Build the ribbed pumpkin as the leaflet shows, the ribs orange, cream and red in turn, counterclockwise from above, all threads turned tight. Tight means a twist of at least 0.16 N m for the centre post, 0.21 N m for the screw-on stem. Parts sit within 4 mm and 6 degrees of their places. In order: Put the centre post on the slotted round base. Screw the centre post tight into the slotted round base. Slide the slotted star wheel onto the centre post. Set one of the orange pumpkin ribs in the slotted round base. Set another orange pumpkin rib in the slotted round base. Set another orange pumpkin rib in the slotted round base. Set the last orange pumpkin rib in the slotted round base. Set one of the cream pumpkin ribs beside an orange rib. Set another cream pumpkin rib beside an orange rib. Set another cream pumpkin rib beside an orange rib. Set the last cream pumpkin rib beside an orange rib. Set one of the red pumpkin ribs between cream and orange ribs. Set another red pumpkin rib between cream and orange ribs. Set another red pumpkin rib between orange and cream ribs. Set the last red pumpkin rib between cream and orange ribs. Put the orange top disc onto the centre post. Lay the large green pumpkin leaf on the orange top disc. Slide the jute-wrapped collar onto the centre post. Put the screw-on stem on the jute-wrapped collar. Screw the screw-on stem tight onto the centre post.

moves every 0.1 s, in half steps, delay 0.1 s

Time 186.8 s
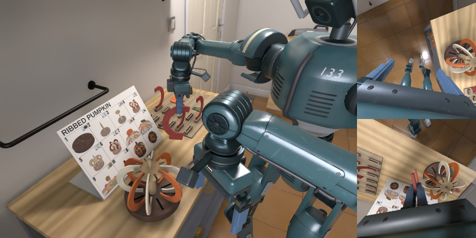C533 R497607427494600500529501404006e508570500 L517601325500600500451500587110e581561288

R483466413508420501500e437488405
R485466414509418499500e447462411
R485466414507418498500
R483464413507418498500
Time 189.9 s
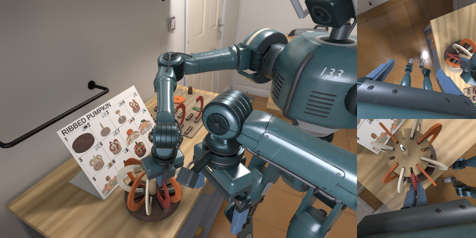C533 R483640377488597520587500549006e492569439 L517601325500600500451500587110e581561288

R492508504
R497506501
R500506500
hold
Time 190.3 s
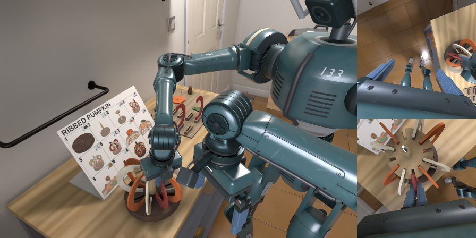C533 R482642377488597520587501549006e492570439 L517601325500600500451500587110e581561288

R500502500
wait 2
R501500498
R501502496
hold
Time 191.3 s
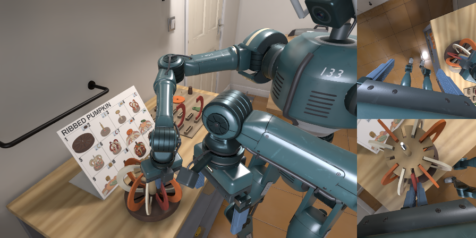C533 R482643377488597520587501549006e492571438 L517601325500600500451500587110e581561288

R499506504496500499500
R498506506
R498506506497500497500
R498506506495500496500
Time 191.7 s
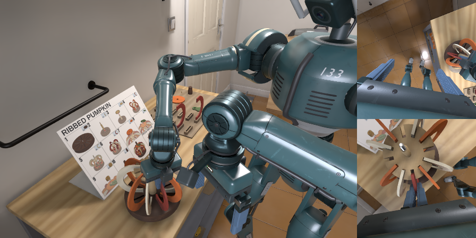C533 R482644378490598518587500549006e492572440 L517601325500600500451500587110e581561288

R497506503
R497506503496500499500
R497506503496500499500
R499504504496500499500
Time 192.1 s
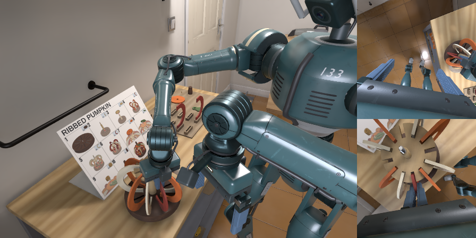C533 R481646379491599515587501549006e492572443 L518601325500600500451500587110e581561288

R499504502
hold
hold
R500500500
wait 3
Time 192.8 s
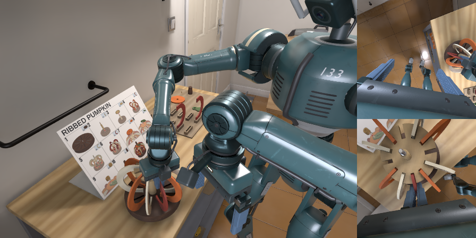C533 R481646379492599514587501549006e492572444 L517601325500600500451500587110e581561288

R500500500500500500518
hold
hold
hold
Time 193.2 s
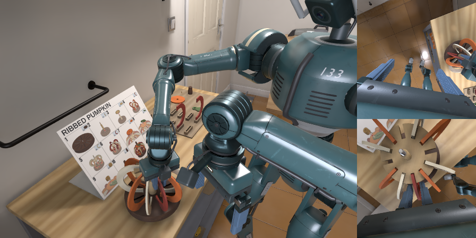C533 R481646379492599514587501549024e492572444 L517601325500600500451500587110e581561288

R500494500
R500478500
R499460502500502500500
R501444503500504500500
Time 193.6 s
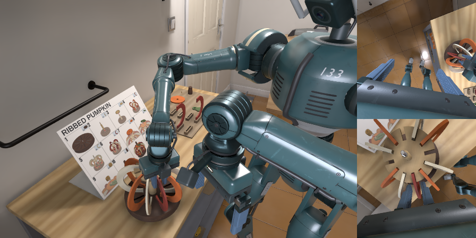C533 R481641379492599514588501548024e492570444 L517601325500600500451500587110e581561288

R506444513497514501500
R514462533494534504500
R523484555494556506500
R530496570491572507500
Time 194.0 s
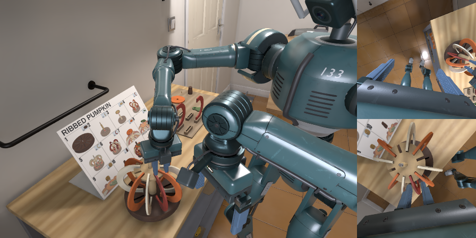C533 R484633386492599512597505526024e491566453 L517601325500600500451500587110e581561288

R532502577489582507500
R533504580489584507500
R530502581489584507500
R528502582490586505500
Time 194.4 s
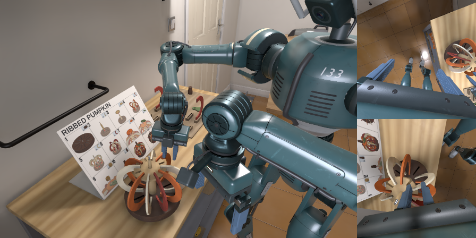C533 R491633403492599507593510465024e494568473 L517601325500600500451500587110e581561288

R525504584490586505500e534500589
R523504583490586505500e541492593
R521502584490584503500
R520500586489584500500
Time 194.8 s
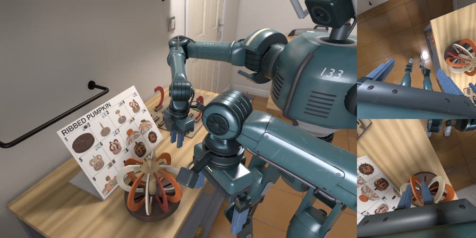C533 R496634421492600504553507416024e503567493 L518601325500600500451500587110e581562288

R517502587489586500500
R515502588489586500500
R513502588489584500500
R512502590490584498500
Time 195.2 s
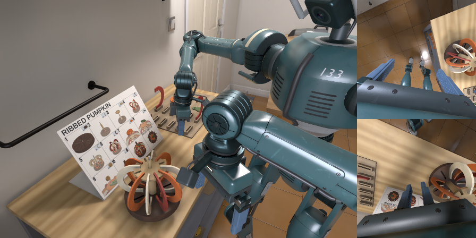C533 R499634440492600499492499400024e520566513 L517601325500600500451500587110e581562288

R510502591491584497500
R508502590491584497500
R505502591489584496500
R503504592489584496500e606490536
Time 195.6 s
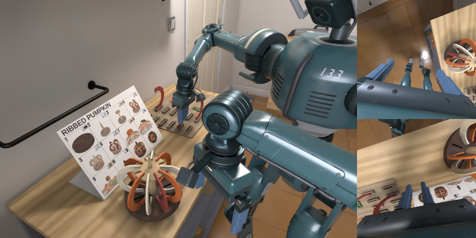C533 R501635460493600495435492425024e543561525 L517601325500600500451500587110e581562288

R500504594489584494500
R498502595489584494500
R496502599490582492500
R494502598490582492500e570498506
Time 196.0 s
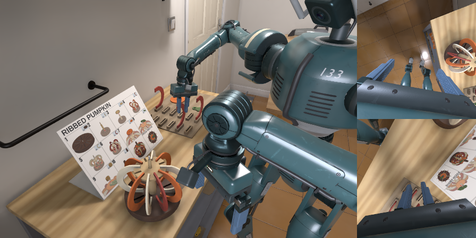C533 R501635481493599491403491479024e563559529 L518601325500600500451500587110e581562288

R492502597490582492500e557504501
R492502593491578490500e540504500
R492502582493566491500e528504499
R492500559494548494500e517504500
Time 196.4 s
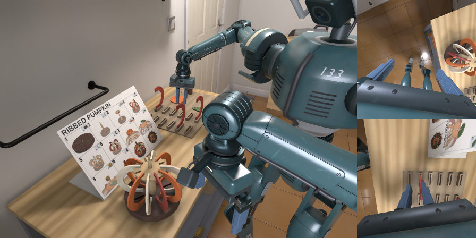C533 R500636501493599487407498536024e573560529 L517601325500600500451500587110e581561288

R496500535497528497500
hold
R499500502500502500500
hold
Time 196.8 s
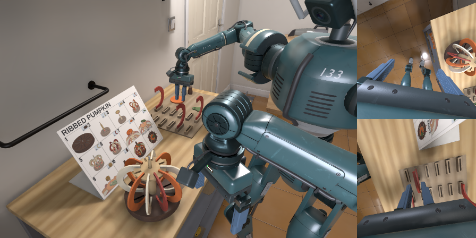C533 R499636505493599486412500547024e574561529 L517601325500600500451500587110e581562288

hold
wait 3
R502522501
R502544501
R502552501
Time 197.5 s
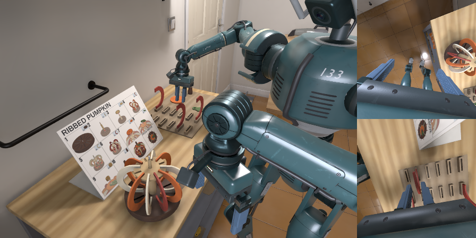C533 R500641505493599487412500547024e572561529 L518601325500600500451500587110e581562288

R500548500
R500530500
R500510500502502501500
hold
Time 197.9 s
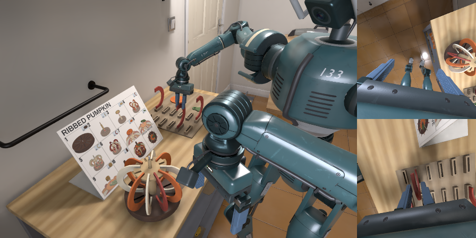C533 R500647506493599487412500548024e570561529 L517601325500600500451500587110e581562288

R500498500500500500500
hold
R500500500
R500500500500500500476
hold
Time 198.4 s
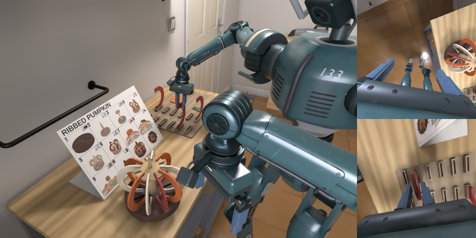C533 R500647505493599487412500548024e570561529 L517601325500600500451500587110e581562288

hold
hold
hold
hold
